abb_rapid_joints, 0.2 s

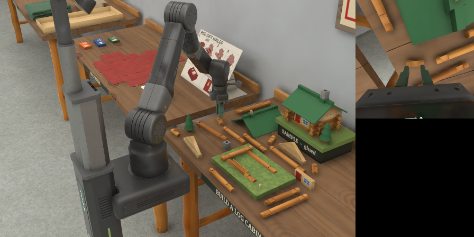R joints -33 49 87 0 44 49, 523 221 55, 0 0 -100, -29 -96 0, 29. Torso joints 488. Base. Camera -432 -1228 1036, 39 77 -50, 88 -47 -4
MoveAbsJ [-32.8,48.6,86.8,0.2,44.5,49.4], vmax, fine, tool0;
g_MoveTo 28.8;
Set_torso [487.8];
Set_base [0.0,0.0,0.0];

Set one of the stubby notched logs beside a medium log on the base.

MoveAbsJ [-32.7,48.6,86.6,0.1,44.6,49.3], vmax, fine, tool0;
g_MoveTo 68.8;
Set_base [-0.2,-0.2,0.0];
